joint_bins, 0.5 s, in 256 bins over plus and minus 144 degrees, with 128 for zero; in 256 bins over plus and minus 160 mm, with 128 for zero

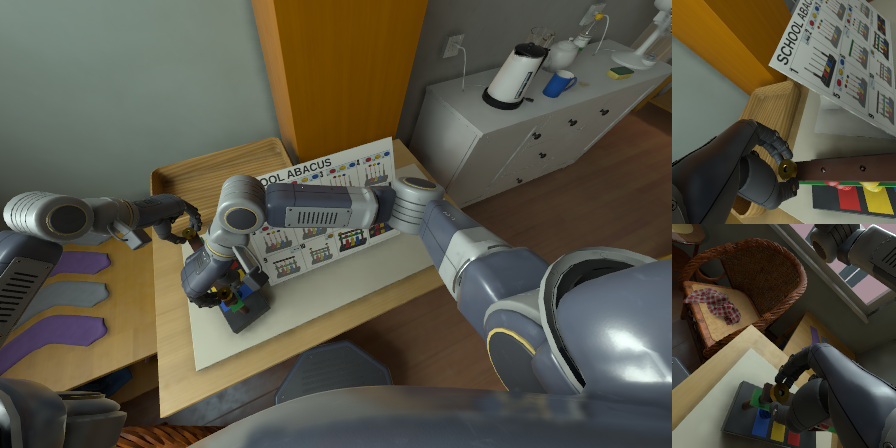R joints -4 62 -75 91 75 -69 -23, 294 181 191, 0 0 -100, -32 95 0, 24, tips 15 26 124, 23 64 126, 7 65 125, -10 40 66, -21 39 59. L joints 79 66 -86 106 75 -64 -12, 459 269 191, 0 1 -100, -81 58 0, 24, tips 16 -26 124, 23 -65 125, 7 -64 126, -10 -41 65, -21 -39 59. Torso joints 622. Base. Head -11 57. Camera 101 -12 689, 53 -11 -84, -20 -98 0

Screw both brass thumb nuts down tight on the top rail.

123 124 125 139 92 116 186 12 130 145 123 127 122 125 127 122 125 129 128 125 129 128 126 115 131 133 107 151 109 77 12 129 113 124 127 135 126 127 134 126 128 128 126 128 127 127 128 128 128 128 128 128
